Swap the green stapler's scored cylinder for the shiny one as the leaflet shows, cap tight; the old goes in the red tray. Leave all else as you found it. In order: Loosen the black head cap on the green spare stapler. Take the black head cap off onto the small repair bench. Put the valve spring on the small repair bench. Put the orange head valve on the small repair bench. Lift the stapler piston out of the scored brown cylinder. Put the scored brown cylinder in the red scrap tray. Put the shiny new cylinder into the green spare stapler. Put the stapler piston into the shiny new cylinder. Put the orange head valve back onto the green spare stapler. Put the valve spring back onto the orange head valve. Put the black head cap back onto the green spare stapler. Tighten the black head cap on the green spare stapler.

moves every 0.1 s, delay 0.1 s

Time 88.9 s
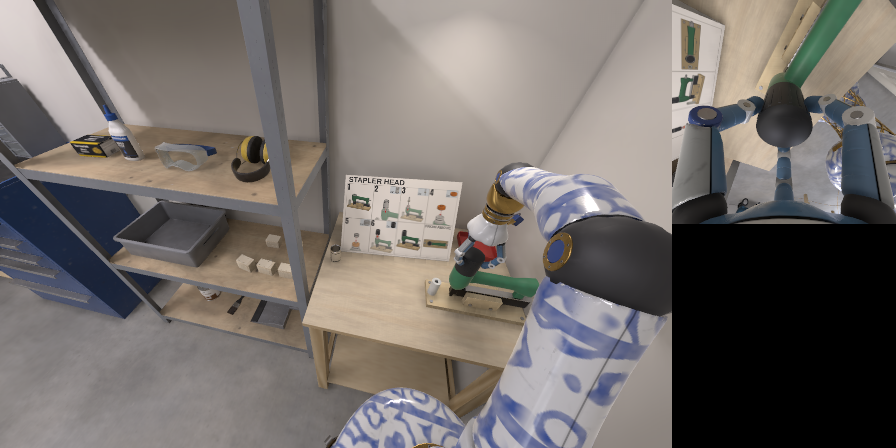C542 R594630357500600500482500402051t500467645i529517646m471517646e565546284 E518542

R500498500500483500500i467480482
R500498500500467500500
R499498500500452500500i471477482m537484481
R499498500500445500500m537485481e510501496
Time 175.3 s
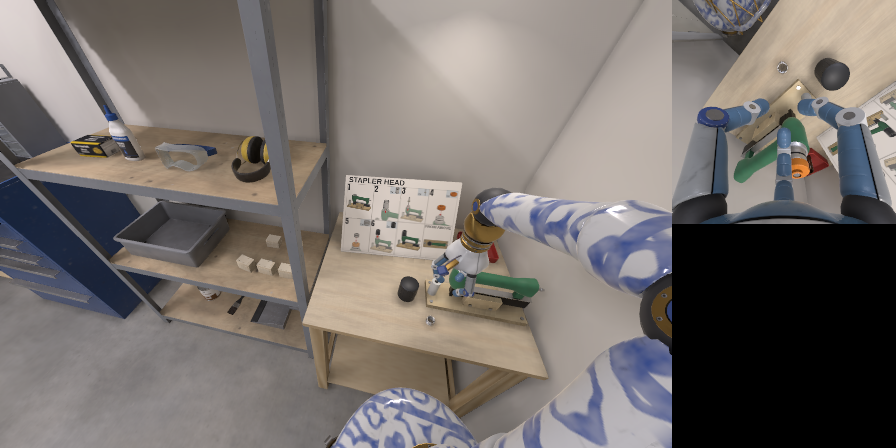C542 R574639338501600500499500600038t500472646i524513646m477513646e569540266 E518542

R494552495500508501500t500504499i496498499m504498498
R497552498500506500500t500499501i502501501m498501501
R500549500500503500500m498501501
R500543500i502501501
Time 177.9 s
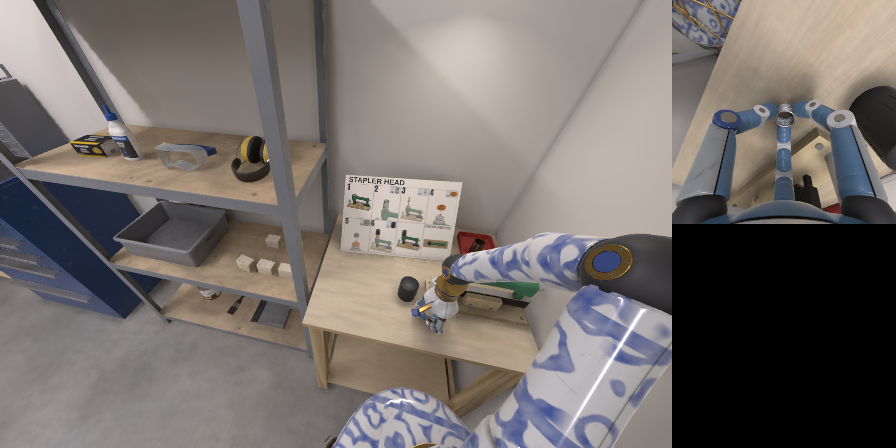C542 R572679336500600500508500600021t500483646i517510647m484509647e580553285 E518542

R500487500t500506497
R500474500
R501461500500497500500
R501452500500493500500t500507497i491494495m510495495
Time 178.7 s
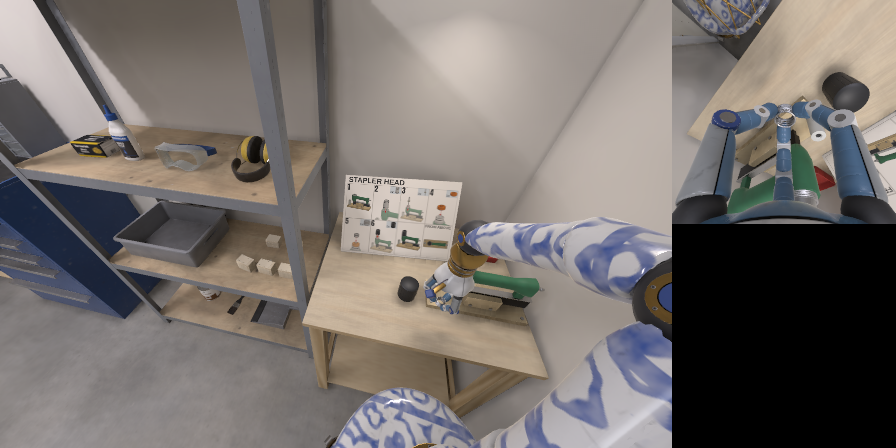C542 R573645336501600501491499600020t500483646i517510646m485508646e570540267 E518542

R510447510499486501500e496495488
R517450516499487501500e508502498
R527461525499489500500
R532471532500492500500
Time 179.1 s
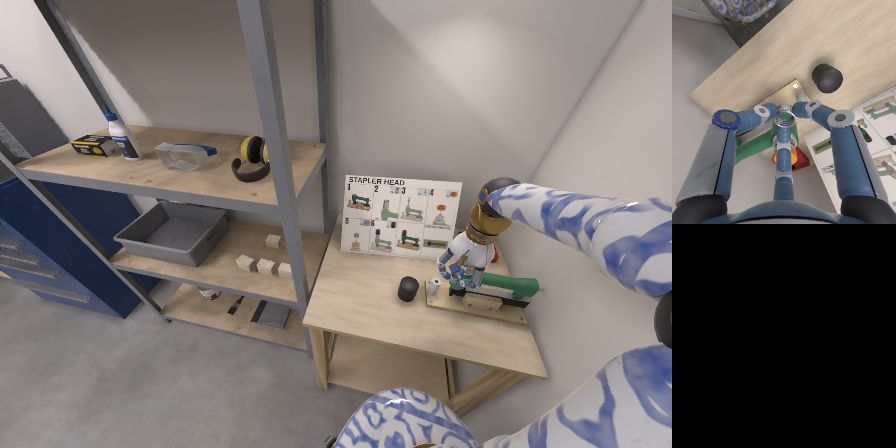C542 R579625343500600500472500596020t500483646i517510646m485509646e572540265 E518542

R535483534500495500500
R534493532
R524503524
R514509515
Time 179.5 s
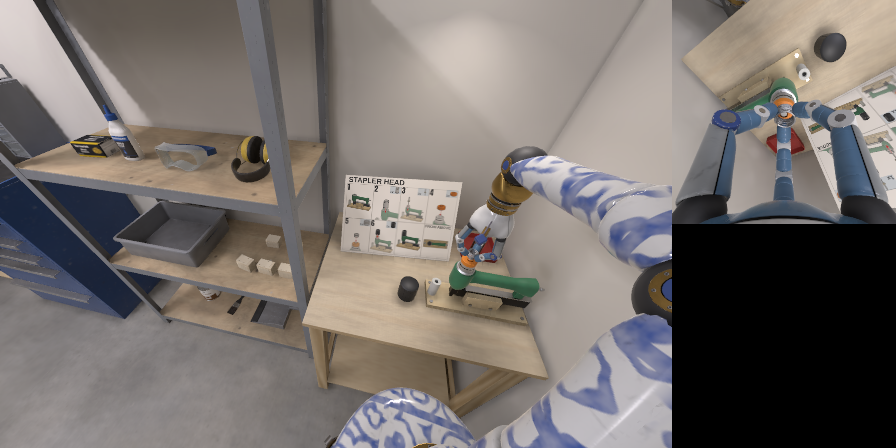C542 R592621355499600500468500595020t500483646i517510646m485509646e581549276 E518542

R507507506
Rt500508497i491494495m510495495
Rt500506497i492495496m508496496
hold
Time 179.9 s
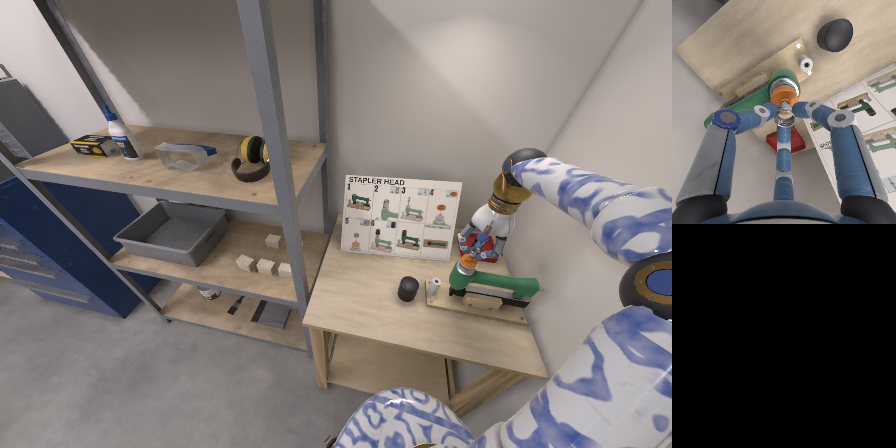C542 R593622357500600500468500595020t500483646i517510646m485509646e583550277 E518542

R500501500
R500505500t500506498
R500508500
R500509500
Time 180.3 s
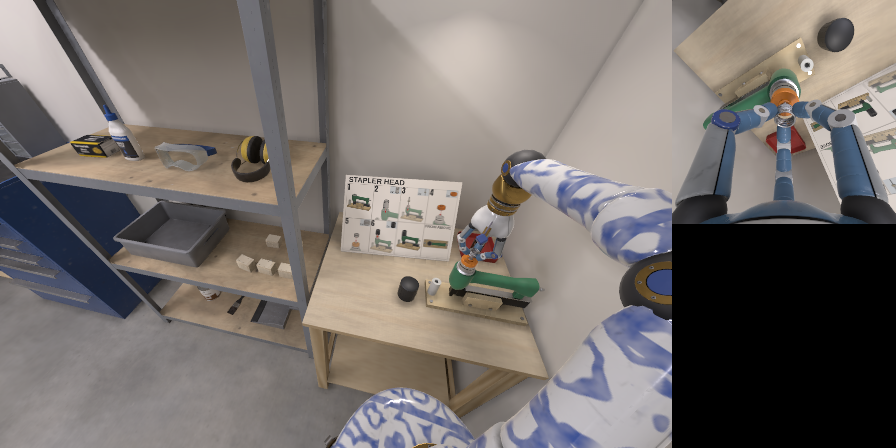C542 R593624357500600500468500595020t500483646i517510646m484509646e583550277 E518542

R500508500
R500507500
R500507500
hold
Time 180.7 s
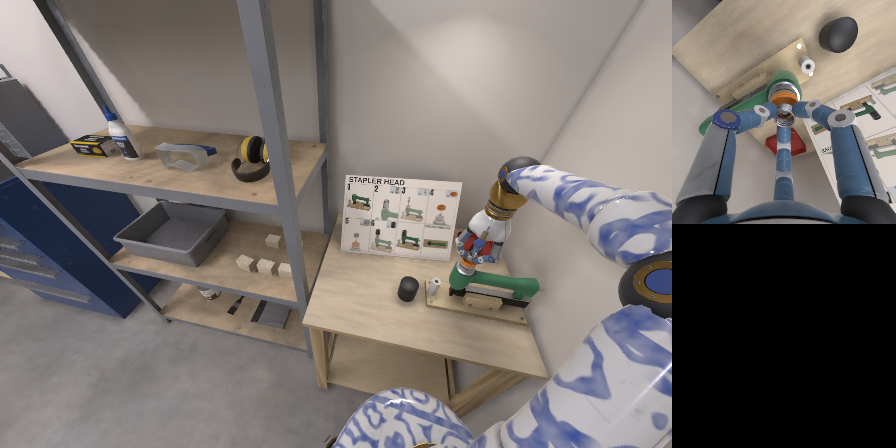C542 R593628357500600500468500595020t500483646i517510646m484509646e584551278 E518542

hold
hold
Rt500503498i496498498m504498498
Rt500501500i499500500m501500500
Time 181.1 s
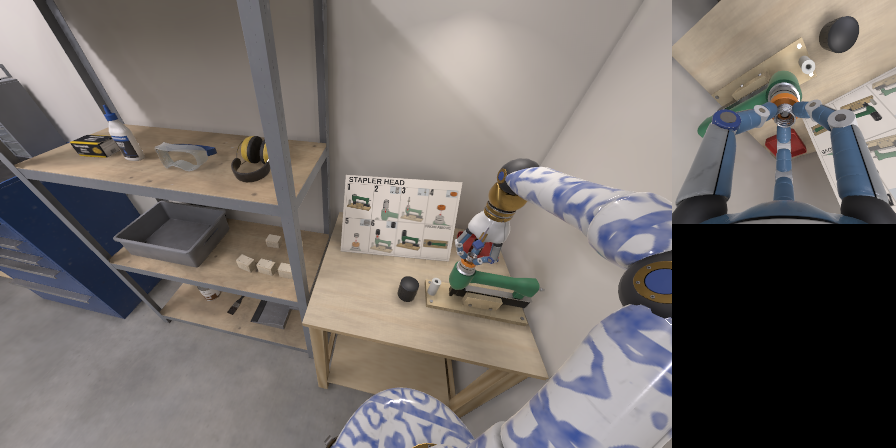C542 R593628357500600500468500595021t500483646i517510646m484509646e584551278 E518542

Rt500499500i501500500m499500500
Rt500498500i501501500m499501500
Rt500497500i502501500m498501500
Rt500497500i502501500m498501500
Rt500493500i505503500m495503500
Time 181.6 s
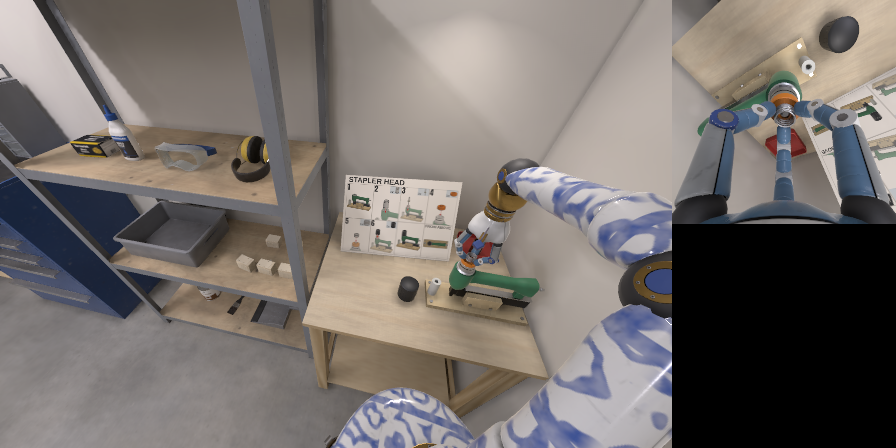C542 R593628357500600500468500595026t500479647i519511646m482510647e584551278 E518542

Ri504502500
hold
Ri501500500
R500494500m499501500
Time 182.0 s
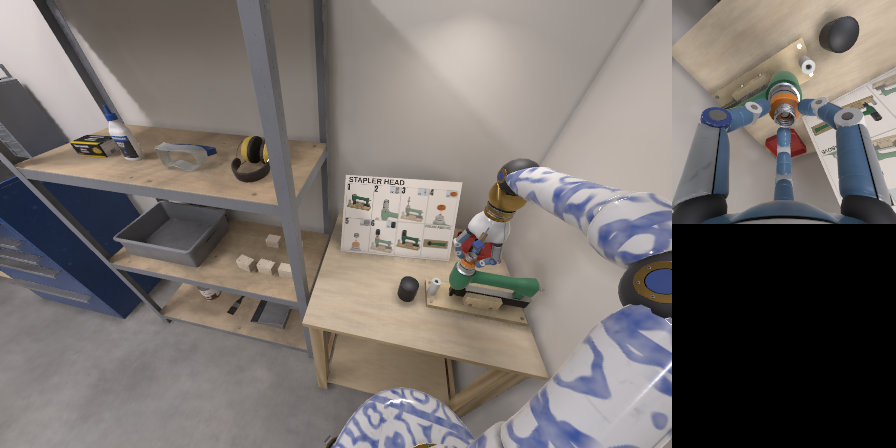C542 R593628357500600500468500595036t500474647i523513646m478512647e584551278 E518542

R500482500
R497476500500497500500
R492477500500492500500
R482486502500487500500t500494500i505503500m495503500e497498500
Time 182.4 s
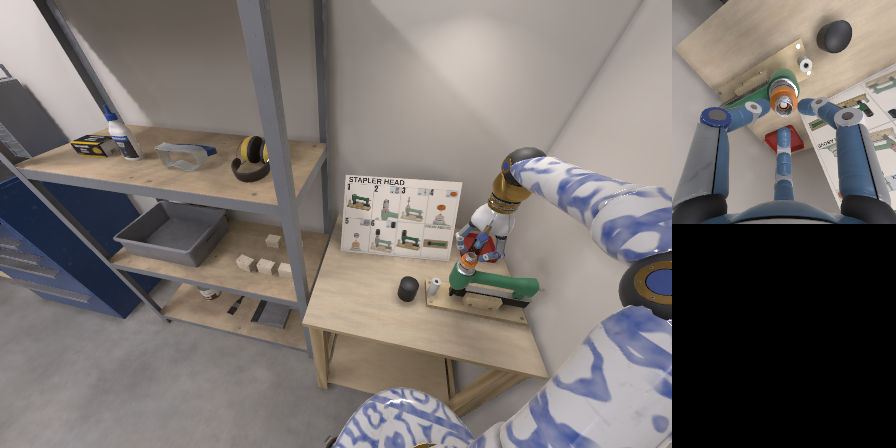C542 R593621357500600500465500594037t500473647i523513646m477513647e582550277 E518542

R468497504500484500500t500489500i510506500m490506500e496499502
R458508505499482500500t500484500i514508500m486508500
R451516505500480500500m488507500
R453525505500480500500i507504500
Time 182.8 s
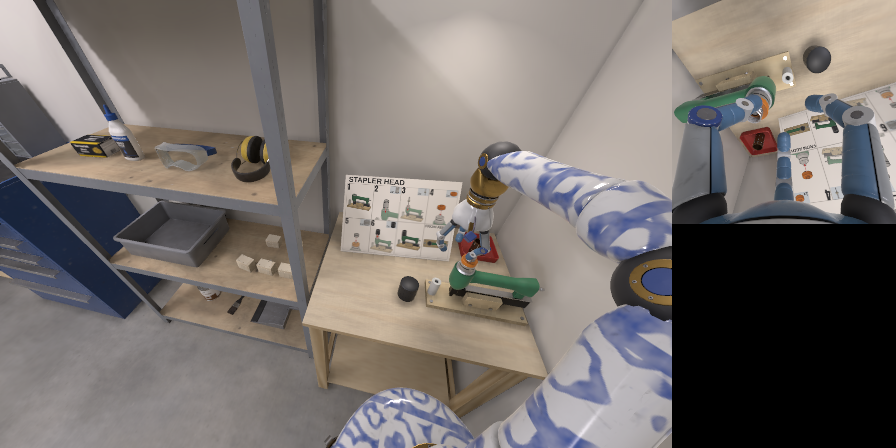C542 R576622359501600500440500580065t500459647i535520647m465520647e579549278 E518542

R458534505500480501500t500497500
R467543504500482501500
R477548502500485501500
R486550501500490500500e510516517
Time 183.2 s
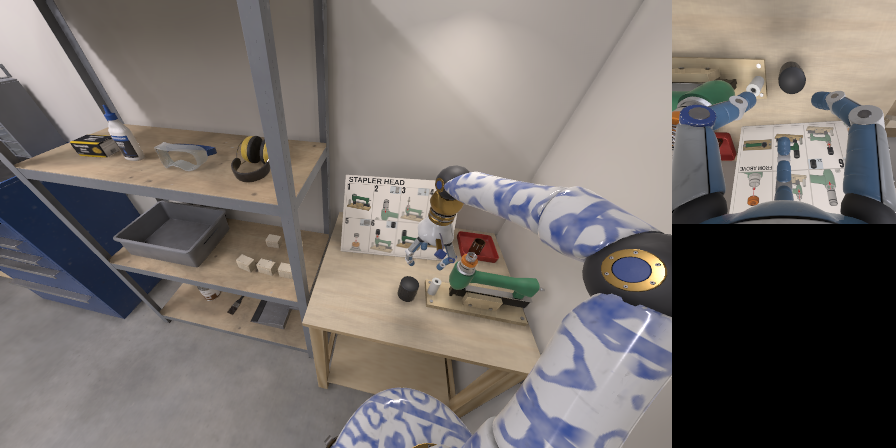C542 R562637360500600499423501563071t500456647i538522647m462522647e578551283 E518542

R493549501501496500500
R497543500
R500530499
R500517500
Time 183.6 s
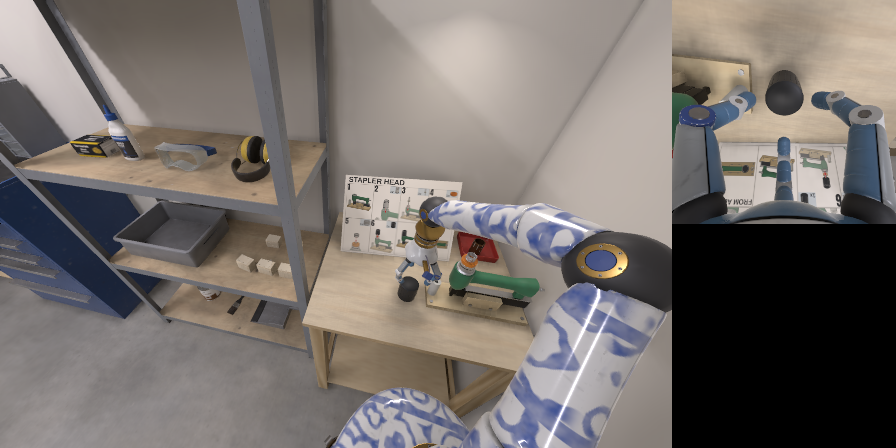C542 R559657360500600500419500559071t500456647i538522647m462522647e582559292 E518542

R500507500
hold
R501499500500500500500
R501499500
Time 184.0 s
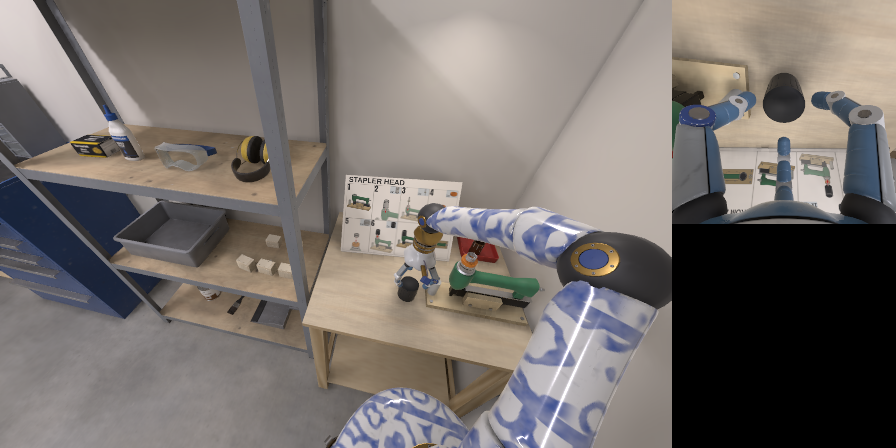C542 R559659361500600500419500559071t500456647i538522647m462522647e582559292 E518542

hold
R500505500
R500513500
R500519500
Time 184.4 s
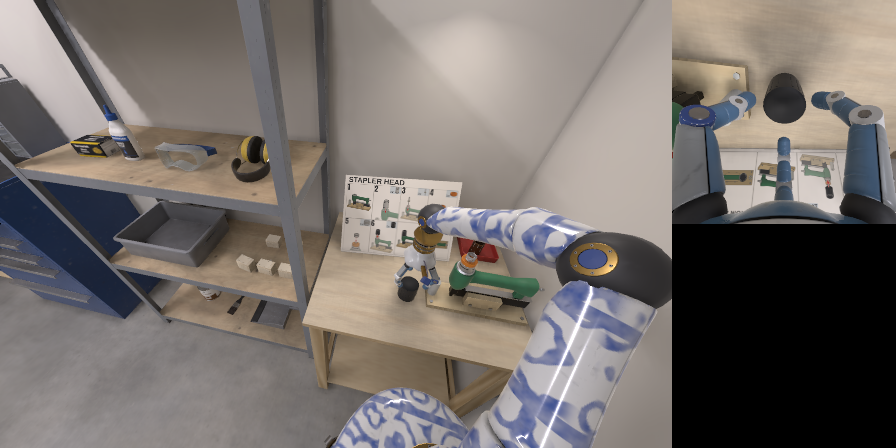C542 R559662361500600500419500559071t500456647i538522647m462522647e582560293 E518542

R500519500
R500516499t500502500i497499500m503498500
R500514499t500507499i492495499m508495499
R500510500t500505500i496498500m504498500
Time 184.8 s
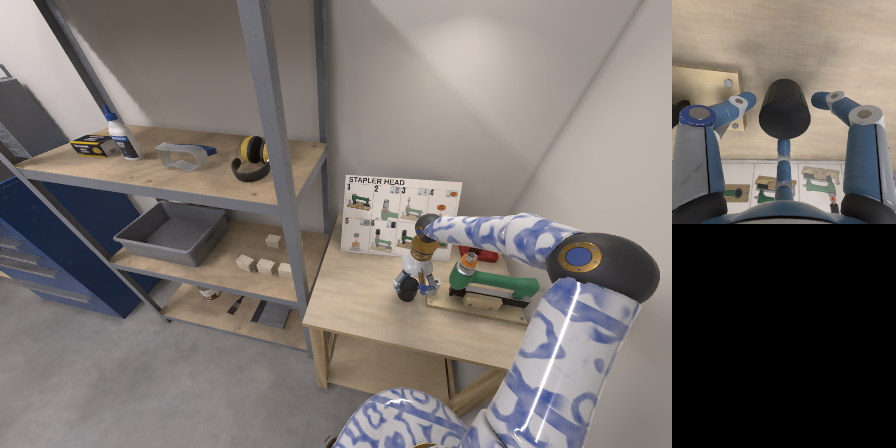C542 R559669360500600500419500559067t500458646i535521646m464520647e583563296 E518542

Rt500509500i493496500m507496500
R500501500t500509500i496498500
Rt500505500i496498500
Rt500504499i494497499m506497499
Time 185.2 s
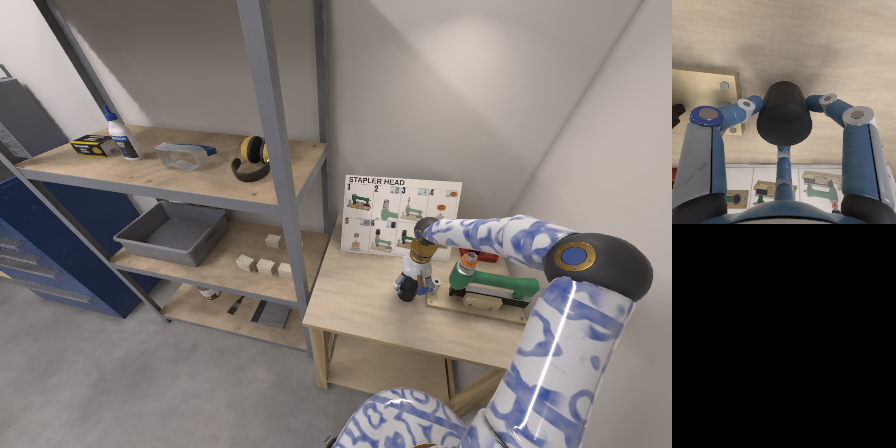C542 R559670360500600500419500559054t500466647i531518647m469518647e583564297 E518542

Rt500515495i480488492m520488492
Rt500525489i468481483m532481483
Rt500529487i465479479m536480479
R500494500i465480480m535481480
R500483500t500527488
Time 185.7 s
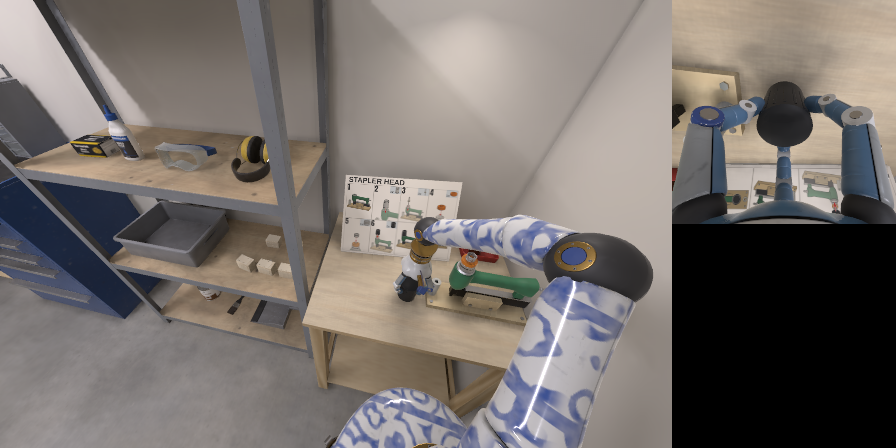C542 R559670360500600500419500559051t500468646i529517646m471517646e583563296 E518542

R500474500500496500500
R500469500500488500500e503492488
R500467500500481500500
R501466500500477500500
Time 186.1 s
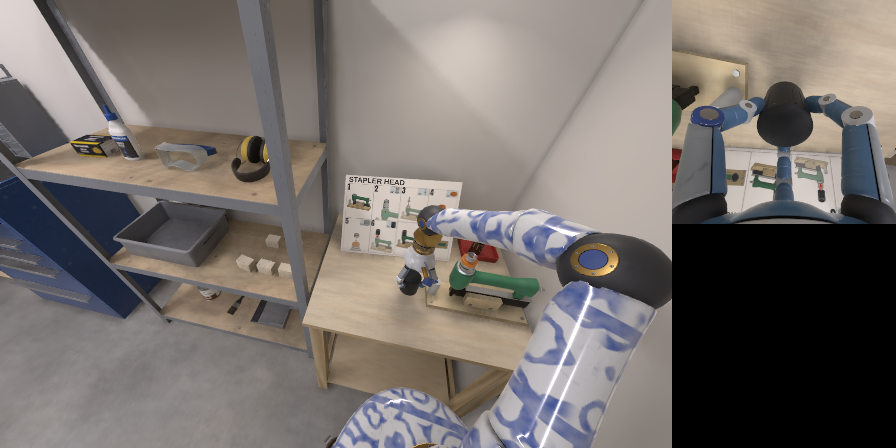C542 R559657360500600500411500545051t500468646i529517646m471517646e583559291 E518542

R500467500500475500500
R500467500499472500500
R500467500499469500500
R501467500500467500500
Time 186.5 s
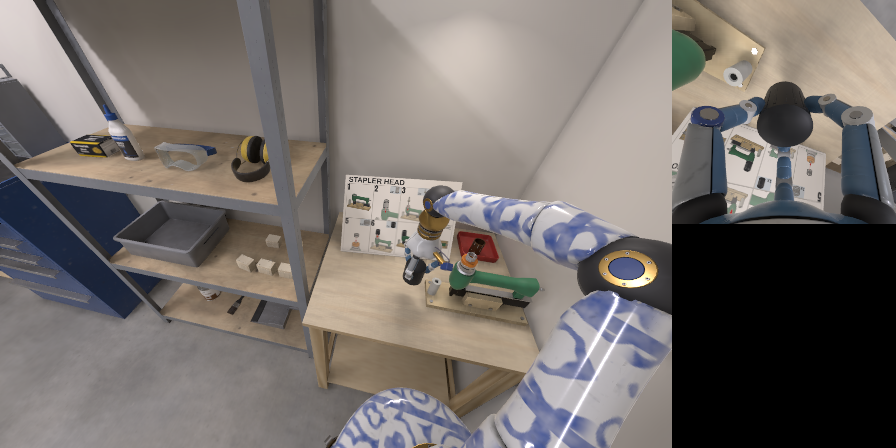C542 R559643360500600500400500505051t500468646i529517646m471517646e584557287 E518542

R501468500500466500500e508500494
R503468500500465500500e508502496
R506468500500465500500e507502496
R508469499500465499500e507503497
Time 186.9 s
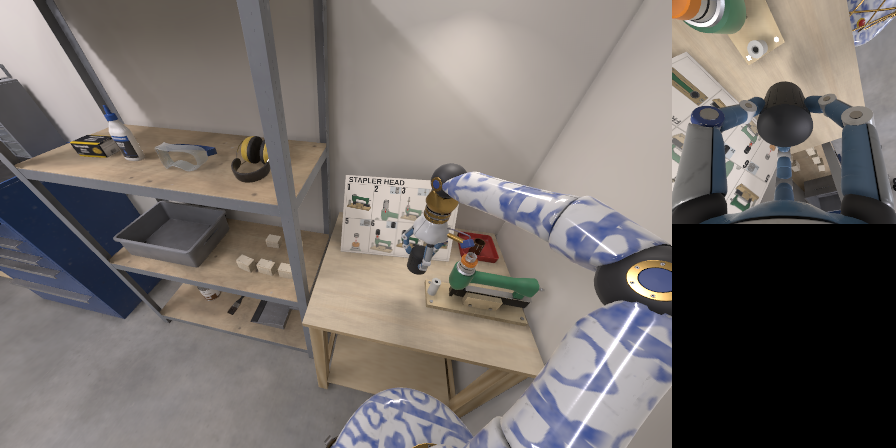C542 R560629360500600501410500455051t500468646i529517646m471517646e587557284 E518542

R511470499499464499500
R515472499499465500500
R519474498500467500500i465481481
R523477497500468500500
